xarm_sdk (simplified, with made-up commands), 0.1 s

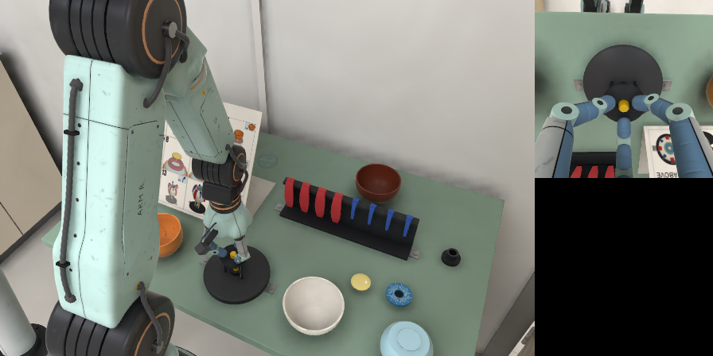R 278 64 890, -1 2 -100, 40 92 1, 25, tips 0 -21 146, 18 10 146, -18 11 146. Base. Camera -131 -339 1646, 58 42 -70, 54 -84 -6
arm.set_servo_cartesian([277.8, 64.3, 889.7, 179.3, -0.9, 156.4])
arm.set_gripper_position(151)
arm.move_thumb(0.0, -20.8, 146.3)
arm.move_index(17.6, 10.1, 146.5)
arm.move_middle(-17.9, 10.5, 146.2)
base.move(0.0, 0.0, 0.0)

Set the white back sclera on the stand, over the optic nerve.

arm.set_servo_cartesian([277.8, 64.3, 893.2, 179.3, -0.9, 156.4])
arm.set_gripper_position(157)
arm.move_thumb(0.0, -21.2, 146.3)
arm.move_index(18.4, 10.4, 146.5)
arm.move_middle(-18.6, 10.6, 146.2)
